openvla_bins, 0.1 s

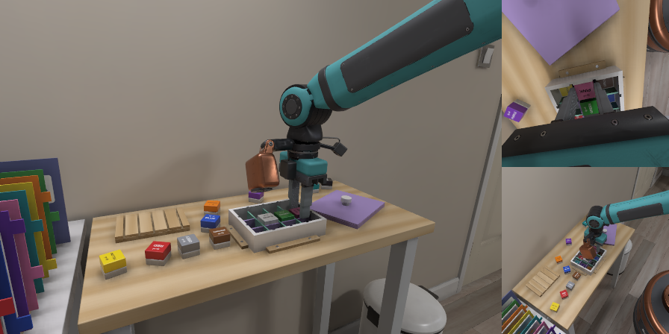R 107 93 631, -2 96 27, 43 25 -87, 32. Camera 294, 1 -96 -27

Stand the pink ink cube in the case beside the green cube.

128 128 128 128 128 128 104
